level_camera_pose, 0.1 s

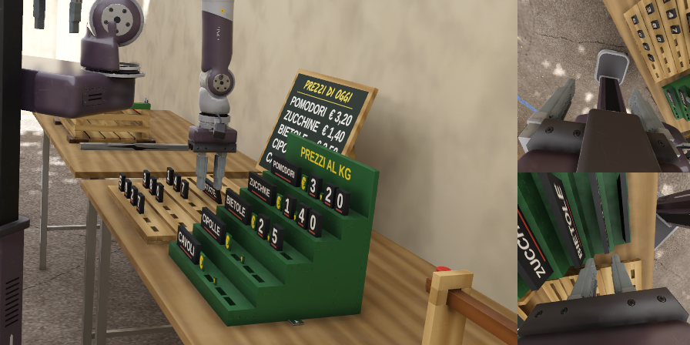R -72 380 1523, 1 100 -1, -92 0 -38, 28. L -499 91 1836, 0 100 0, 93 0 -37, 94. Base. Camera 545, 2 22 98, 100 -9 0
R482595631501600499408500462028 L375523709500600500593500463094 B500500500

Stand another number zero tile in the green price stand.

R475596644500600500408500462028
